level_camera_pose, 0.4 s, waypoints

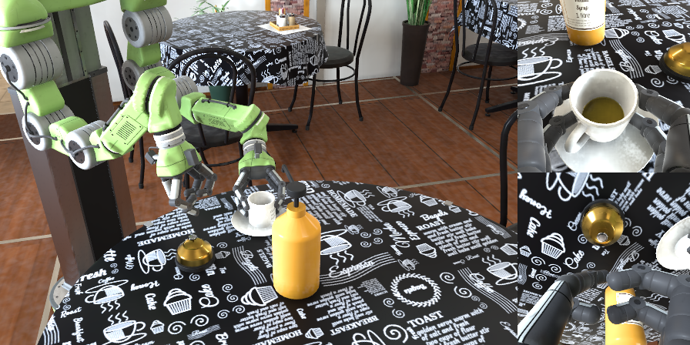R -156 592 889, 23 96 -17, 56 1 83, 0, tips 0 0 146, 18 12 108, -18 11 108, -18 -11 109. L -18 685 1029, 8 53 -84, -100 0 -10, 55, tips 19 36 146, 18 -36 146, -18 -36 146, -18 36 146. Camera 1491, -2 50 87, 100 4 0
R461648472523596483556501583000t500500500i500500500m500500500r500500500 L496671507508553416400500490055t500500500i500500500m500500500r500500500

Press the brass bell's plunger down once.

R458652474519597486556501583000t500499501i500501501 L496672507508553416400500490041t500483496i500525493m500526494r500474493
